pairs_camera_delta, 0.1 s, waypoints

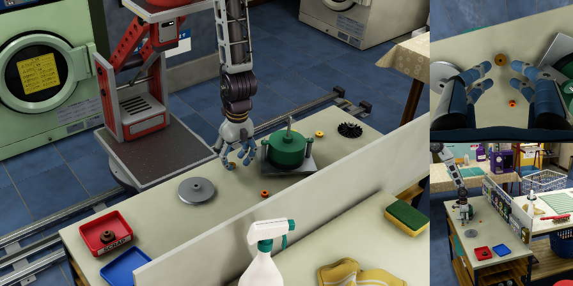R 59 49 1352, -1 79 61, 91 -25 33, 33, tips 18 -24 147, 18 24 147, -18 24 146, -18 -24 146. Base. Camera 911, 0 -79 -61

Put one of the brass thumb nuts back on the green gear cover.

position x=+0 y=+1 z=+0 rotation rx=+0.0 ry=+0.8 rz=+0.0 grip=-1 thumb thumb_x=+0 thumb_y=+1 thumb_z=+0 index index_x=+0 index_y=+1 index_z=+0 middle middle_x=+0 middle_y=+0 middle_z=+0 ring ring_x=+0 ring_y=+0 ring_z=+0 | base forward=+0 left=+0 turn_left=+0.0
